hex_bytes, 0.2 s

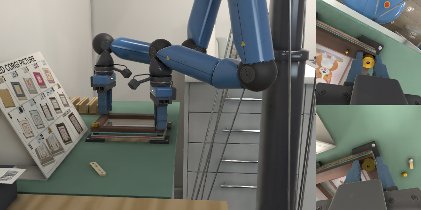R -181 358 1444, 0 100 0, 25 0 97, 34. L 8 363 1271, 0 100 0, 21 0 -98, 24. Base. Camera 418, 0 23 97, 100 0 0

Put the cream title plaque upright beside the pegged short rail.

7D985A7587E5805777AE4800800800800800800DCB800800800
